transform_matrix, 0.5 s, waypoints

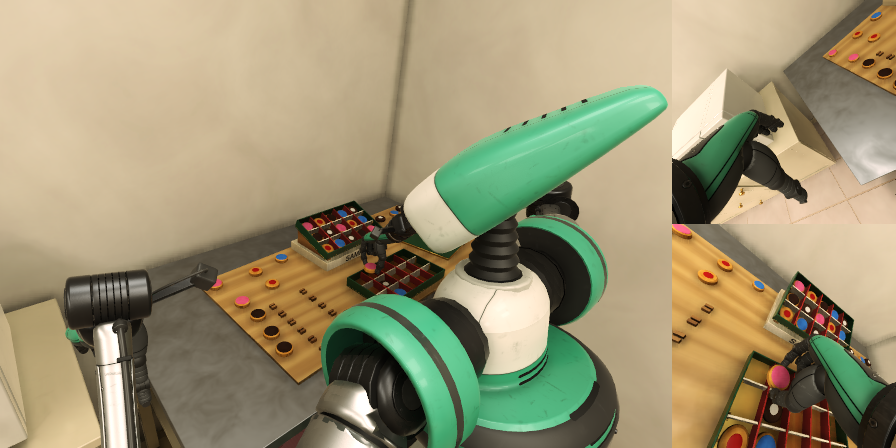R 498 -234 83, 1 1 -100, 100 -7 1, 23, tips 14 21 124, 16 72 125, 7 45 62, -10 43 56, -22 42 51. L 334 428 247, 0 0 -100, -100 0 0, 96, tips 15 12 123, 21 -106 124, 4 -106 125, -13 -107 122, -28 -104 102. Base. Camera -135 485 689, 66 -60 -45, -65 -76 6
right matrix: 0.072 0.997 0.012 0.498 0.997 -0.072 0.010 -0.234 0.010 0.012 -1.000 0.083; gripper: 0.023; thumb: 0.014 0.021 0.124; index: 0.016 0.072 0.125; middle: 0.007 0.045 0.062; ring: -0.010 0.043 0.056; little: -0.022 0.042 0.051
left matrix: -0.001 -1.000 -0.001 0.334 -1.000 0.001 -0.002 0.428 0.002 0.001 -1.000 0.247; gripper: 0.096; thumb: 0.015 0.012 0.123; index: 0.021 -0.106 0.124; middle: 0.004 -0.106 0.125; ring: -0.013 -0.107 0.122; little: -0.028 -0.104 0.102
base: 0.000 0.000 0.000

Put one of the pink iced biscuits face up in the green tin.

right matrix: -0.019 1.000 0.009 0.443 1.000 0.019 0.005 -0.373 0.005 0.009 -1.000 0.077; gripper: 0.007; thumb: 0.016 0.029 0.123; index: 0.016 0.064 0.124; little: -0.021 0.042 0.051
left matrix: 0.000 -1.000 0.000 0.334 -1.000 0.000 -0.001 0.428 0.001 0.000 -1.000 0.247
